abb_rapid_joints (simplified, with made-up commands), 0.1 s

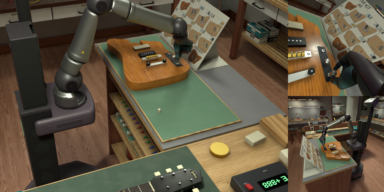R joints 1 25 -8 87 42 52 -75, 599 34 951, -1 0 -100, 71 71 0, 7, tips 15 31 124, 16 61 125, 7 45 63, -10 42 56, -22 41 51. Torso joints 557. Base. Camera -184 -1321 1831, 33 74 -58, 92 -39 2
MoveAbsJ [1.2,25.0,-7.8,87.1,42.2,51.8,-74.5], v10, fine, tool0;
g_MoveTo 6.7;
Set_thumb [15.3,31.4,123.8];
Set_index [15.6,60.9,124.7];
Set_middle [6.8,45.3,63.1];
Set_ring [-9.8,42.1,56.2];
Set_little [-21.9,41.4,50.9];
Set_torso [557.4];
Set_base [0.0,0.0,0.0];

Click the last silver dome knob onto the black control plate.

MoveAbsJ [1.4,25.2,-7.5,87.8,42.6,51.0,-75.3], v40, fine, tool0;
g_MoveTo 0.0;
Set_thumb [15.5,38.3,121.9];
Set_index [16.6,54.3,122.7];
Set_middle [6.8,45.3,63.0];
Set_ring [-9.9,42.3,56.0];
Set_little [-21.3,40.6,51.5];
Set_base [-0.1,0.0,0.0];
